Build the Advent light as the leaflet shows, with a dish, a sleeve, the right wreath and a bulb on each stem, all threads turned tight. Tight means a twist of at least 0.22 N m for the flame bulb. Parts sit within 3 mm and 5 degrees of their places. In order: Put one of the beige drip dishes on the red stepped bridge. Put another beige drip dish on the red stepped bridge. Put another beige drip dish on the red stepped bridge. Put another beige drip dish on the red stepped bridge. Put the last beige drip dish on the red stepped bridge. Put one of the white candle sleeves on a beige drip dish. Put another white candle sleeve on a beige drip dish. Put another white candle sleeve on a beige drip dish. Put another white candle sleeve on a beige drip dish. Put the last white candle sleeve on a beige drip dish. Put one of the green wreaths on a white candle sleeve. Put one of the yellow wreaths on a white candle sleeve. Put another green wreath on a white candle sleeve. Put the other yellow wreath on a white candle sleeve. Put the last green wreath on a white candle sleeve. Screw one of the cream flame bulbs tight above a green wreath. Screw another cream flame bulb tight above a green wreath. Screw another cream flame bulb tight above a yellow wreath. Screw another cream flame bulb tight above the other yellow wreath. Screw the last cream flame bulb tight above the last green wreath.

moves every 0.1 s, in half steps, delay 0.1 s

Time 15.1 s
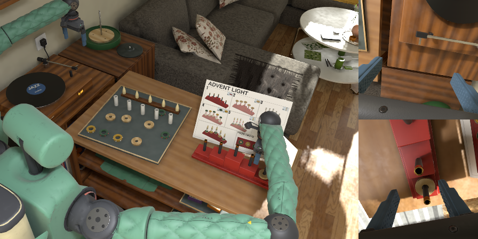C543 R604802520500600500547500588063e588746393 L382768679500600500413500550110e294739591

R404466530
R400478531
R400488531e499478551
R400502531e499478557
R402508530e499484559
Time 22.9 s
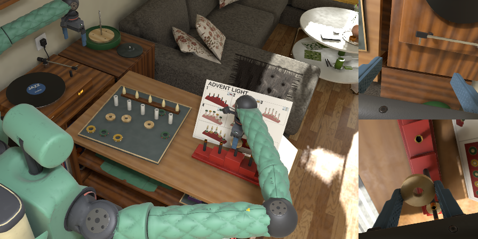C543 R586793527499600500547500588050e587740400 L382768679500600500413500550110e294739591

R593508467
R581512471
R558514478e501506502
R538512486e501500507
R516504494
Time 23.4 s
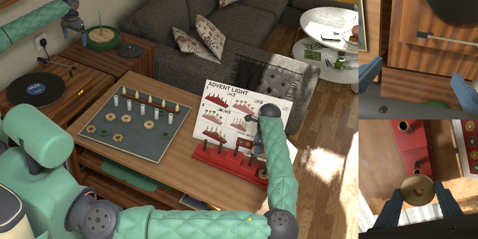C543 R606797521500600500547500588050e587744395 L382768679500600500413500550110e294739591

hold
hold
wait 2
R496496498
hold
R497496500
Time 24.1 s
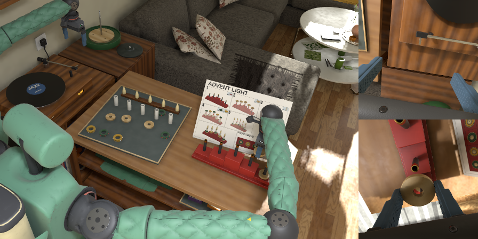C543 R606797521500600500547500588050e587744395 L382768679500600500413500550110e294739591

hold
hold
hold
R489502502
R480506507
R477510510
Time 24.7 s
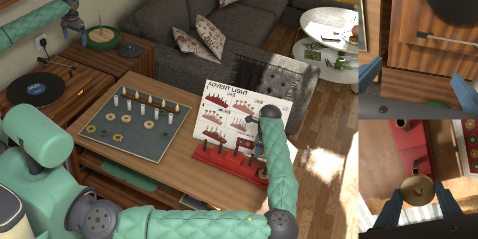C543 R604798522500600500547500588050e588744396 L382768679500600500413500550110e294739591

R478514508
R484516506
R490516504
R494516500
R499516498
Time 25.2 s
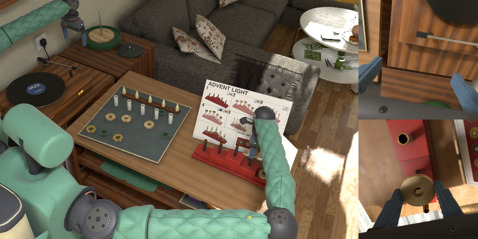C543 R601803524500600500547500588050e588745397 L382768679500600500413500550110e294739591

R499514498
R499516498
R499530498
R499544498e503508519
R499552498e503508519
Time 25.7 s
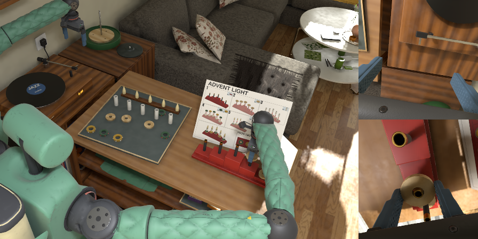C543 R601811524500600500547500588050e588747397 L382768679500600500413500550110e294739591

R499550498e503510519
R499542498
R499530498
R497516497
R497506497500500500512
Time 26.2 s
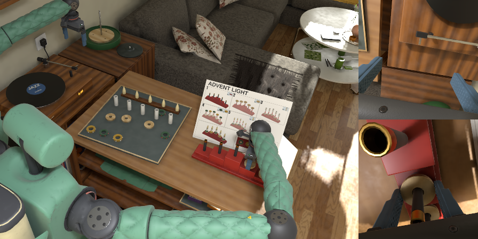C543 R601822524500600500547500588050e589749398 L382768679500600500413500550110e294739591

R499500498
hold
hold
hold
hold
R497476500
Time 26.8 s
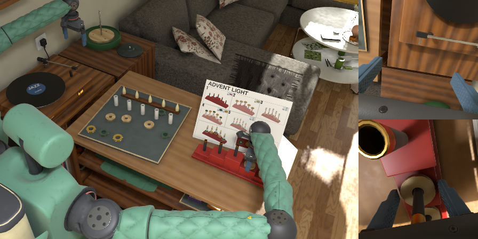C543 R601823524500600500547500588062e589750398 L382768679500600500413500550110e294739591

R490456504
R466450519
R438460535e500474548
R419476547
R411490553
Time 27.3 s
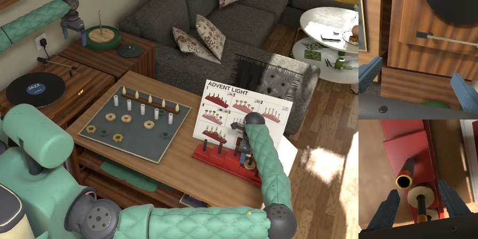C543 R592813529500600500547500588062e588746401 L382768679500600500413500550110e294739591

R410498555
R407498555e496482578
R407500552e493480580
R410498552e492486582
R409498553e488486587
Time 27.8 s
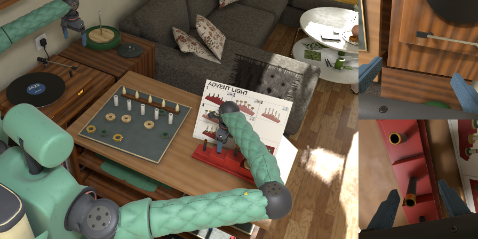C543 R567814544500600499547500588062e588741418 L382768679500600500413500550110e294739591

R411500554
R410502555
R410504552
R410506552e477492592
R412510551e472492593
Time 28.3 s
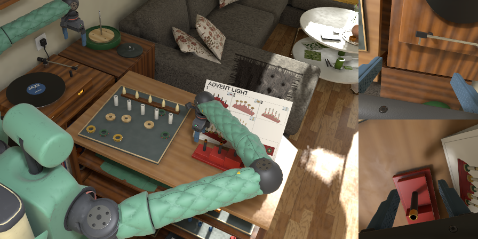C543 R542815560500600499547501588062e584738440 L382768679500600500413500550110e294739591

R413510552e469498596
R414512551e468506594
R410512552e464506595
R410514552e458506598
R411514554e457510593
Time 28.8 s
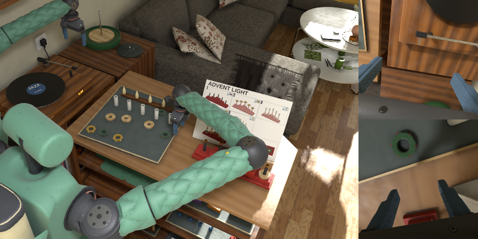C543 R518819575500600499547501588062e576735462 L382768679500600500413500550110e294739591

R413514552e452514595
R413514552e450514592
R412514551503498500500e446514590
R419516547e446520584
R426518543e446522579
